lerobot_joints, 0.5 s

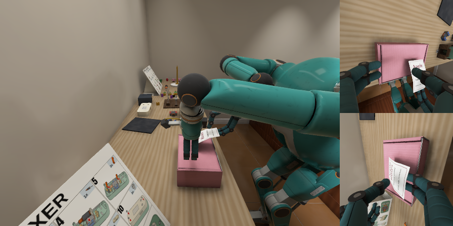R joints 125 13 -81 90 -119 89 99, 491 177 168, 63 4 -77, -77 -8 -64, 27, tips 0 -22 145, 12 23 147, -12 21 146. L joints 99 73 -64 67 -63 89 -72, 595 300 178, 0 -43 -90, 0 -90 43, 60, tips 0 39 137, 12 -38 139, -12 -38 139. Torso joints 417. Base. Camera 620 730 479, 8 -91 -40, -100 -7 -3
{"right_j1.pos": 124.9, "right_j2.pos": 13.1, "right_j3.pos": -80.7, "right_j4.pos": 89.6, "right_j5.pos": -118.6, "right_j6.pos": 89.4, "right_j7.pos": 99.5, "right_grip.pos": 21, "right_thumb_x.pos": 0.0, "right_thumb_y.pos": -22.1, "right_thumb_z.pos": 145.2, "right_index_x.pos": 11.5, "right_index_y.pos": 22.8, "right_index_z.pos": 146.6, "right_middle_x.pos": -11.5, "right_middle_y.pos": 21.3, "right_middle_z.pos": 146.5, "left_j1.pos": 98.8, "left_j2.pos": 72.5, "left_j3.pos": -64.2, "left_j4.pos": 66.8, "left_j5.pos": -62.9, "left_j6.pos": 88.9, "left_j7.pos": -71.6, "left_grip.pos": 48, "left_thumb_x.pos": 0.0, "left_thumb_y.pos": 39.2, "left_thumb_z.pos": 137.3, "left_index_x.pos": 11.5, "left_index_y.pos": -37.9, "left_index_z.pos": 138.7, "left_middle_x.pos": -11.5, "left_middle_y.pos": -38.4, "left_middle_z.pos": 138.5, "t1.pos": 417.1, "forward.pos": 0.0, "left.pos": 0.0, "turn_left.pos": 0.0}

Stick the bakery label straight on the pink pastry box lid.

{"right_j1.pos": 124.1, "right_j2.pos": 9.8, "right_j3.pos": -81.8, "right_j4.pos": 79.7, "right_j5.pos": -119.7, "right_j6.pos": 84.4, "right_j7.pos": 92.4, "right_grip.pos": 21, "right_thumb_x.pos": 0.0, "right_thumb_y.pos": -21.9, "right_thumb_z.pos": 145.2, "right_index_x.pos": 11.5, "right_index_y.pos": 23.0, "right_index_z.pos": 146.5, "right_middle_x.pos": -11.5, "right_middle_y.pos": 21.4, "right_middle_z.pos": 146.5, "left_j1.pos": 99.3, "left_j2.pos": 73.3, "left_j3.pos": -64.1, "left_j4.pos": 65.7, "left_j5.pos": -63.3, "left_j6.pos": 90.3, "left_j7.pos": -72.8, "left_grip.pos": 48, "left_thumb_x.pos": 0.0, "left_thumb_y.pos": 39.1, "left_thumb_z.pos": 137.3, "left_index_x.pos": 11.5, "left_index_y.pos": -38.5, "left_index_z.pos": 138.5, "left_middle_x.pos": -11.5, "left_middle_y.pos": -38.5, "left_middle_z.pos": 138.4, "t1.pos": 417.1, "forward.pos": 0.2, "left.pos": -0.2, "turn_left.pos": 0.0}
